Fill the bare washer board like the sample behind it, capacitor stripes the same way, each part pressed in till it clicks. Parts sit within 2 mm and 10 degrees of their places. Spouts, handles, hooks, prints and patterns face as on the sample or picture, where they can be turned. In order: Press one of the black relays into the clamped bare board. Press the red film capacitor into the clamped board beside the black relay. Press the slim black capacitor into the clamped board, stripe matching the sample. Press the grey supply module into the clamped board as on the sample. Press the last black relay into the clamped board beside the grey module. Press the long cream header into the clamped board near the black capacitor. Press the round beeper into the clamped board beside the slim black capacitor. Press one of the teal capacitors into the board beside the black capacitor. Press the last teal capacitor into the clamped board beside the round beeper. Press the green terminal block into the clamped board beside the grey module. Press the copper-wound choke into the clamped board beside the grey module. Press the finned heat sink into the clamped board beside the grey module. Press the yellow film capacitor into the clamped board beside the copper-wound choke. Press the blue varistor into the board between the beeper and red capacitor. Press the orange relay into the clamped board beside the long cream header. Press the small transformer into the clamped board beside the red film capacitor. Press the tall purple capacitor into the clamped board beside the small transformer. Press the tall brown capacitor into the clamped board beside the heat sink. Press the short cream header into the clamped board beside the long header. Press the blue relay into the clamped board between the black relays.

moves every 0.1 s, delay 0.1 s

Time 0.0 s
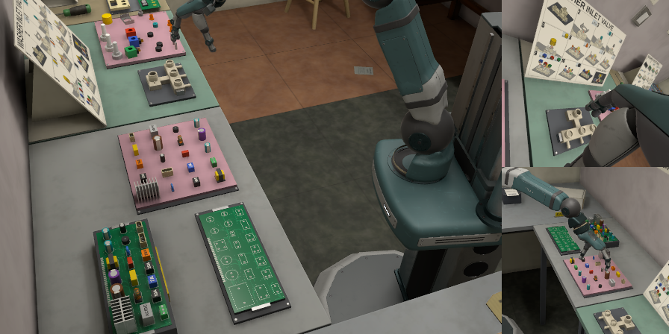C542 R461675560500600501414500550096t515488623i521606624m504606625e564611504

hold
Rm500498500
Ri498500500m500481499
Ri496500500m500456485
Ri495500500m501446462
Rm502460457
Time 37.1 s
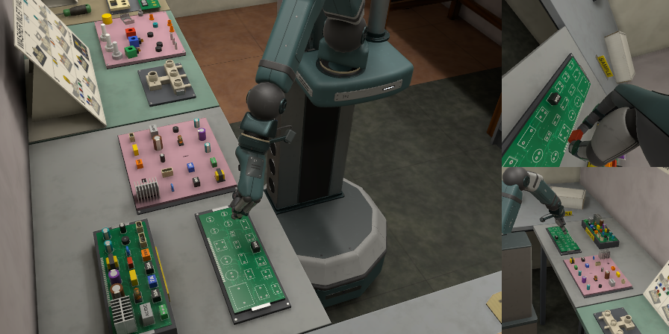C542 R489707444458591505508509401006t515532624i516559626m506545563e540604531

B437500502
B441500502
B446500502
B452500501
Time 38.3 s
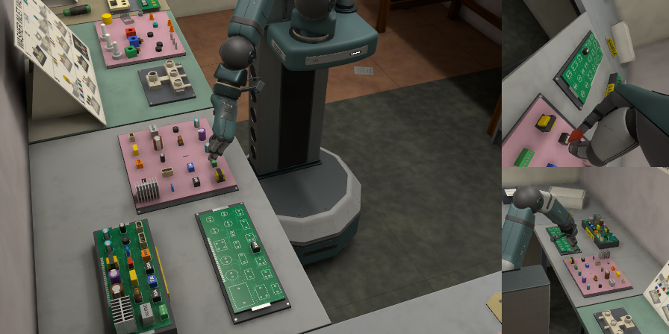C542 R475707487458591504509509401006t515532624i516559626m506545563e524604578

hold
hold
hold
R503500492500499500500
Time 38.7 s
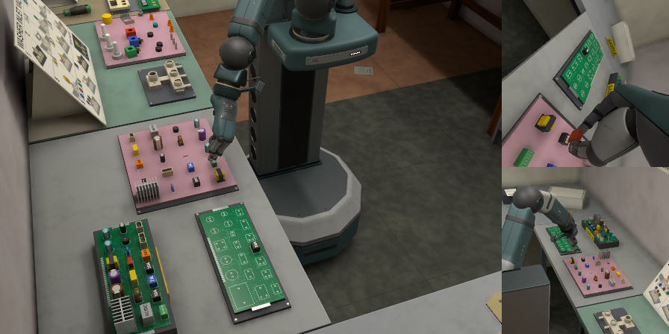C542 R475707487458591505509509401006t515532624i516559626m506545563e524604578

R506500481500497500500
R511500467500496500500
R515500456500494500500
R518500448500493500500
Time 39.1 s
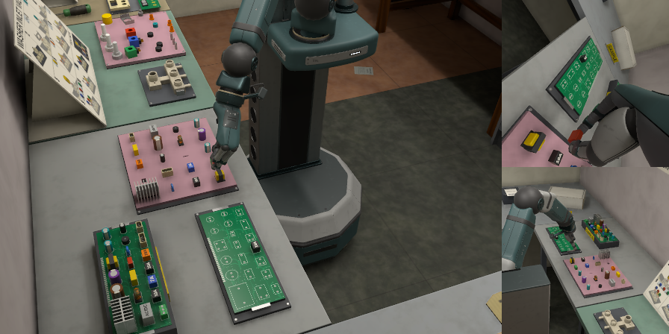C542 R478707477458591503514509401006t515532624i516559626m506545563e524607573

R520500443500493500500
R520500441499494500500
R520500442499494500500
R520500445499494500500
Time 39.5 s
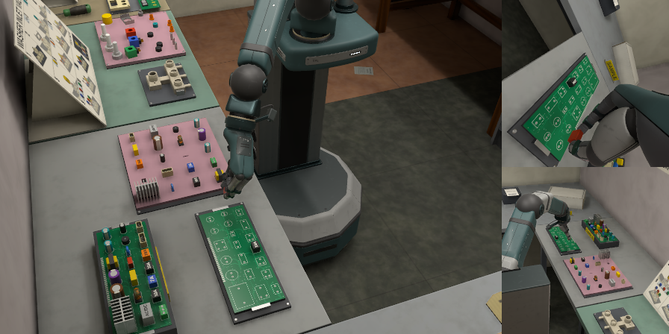C542 R487707449458591499524510404006t515532624i516559626m506545563e524624556

R518500450499495500500
R514500462499497500500
R509500475499498500500
R505499488
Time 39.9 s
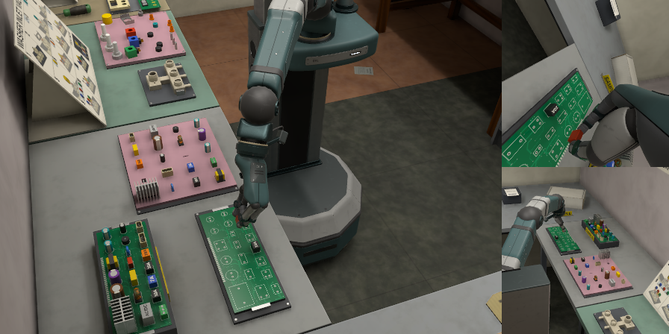C542 R493707434458591497529510405006t515532624i516559626m506545563e525637547

hold
hold
hold
R498508500502499500500
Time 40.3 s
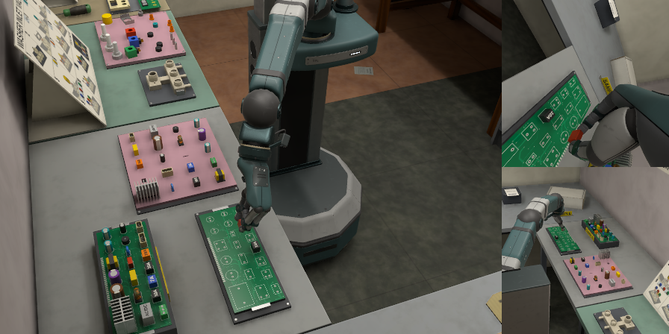C542 R494707432458591496530509405006t515532624i516559626m506545563e526641545

R495517501503499501500
R495525501502499501500
R498528501501500500500
R500523501501500500500
